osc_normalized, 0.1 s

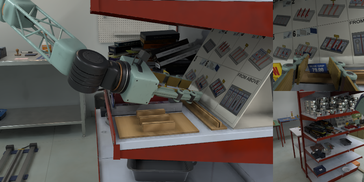R 1049 -609 372, 92 28 -27, 18 -92 -34, 56. Base. Camera 745 -1328 599, 18 94 -29, 98 -18 0

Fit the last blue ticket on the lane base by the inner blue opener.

[-0.004, -0.021, 0.006, -0.055, 0.004, -0.027, 0.37, 0.000, 0.000, 0.000]
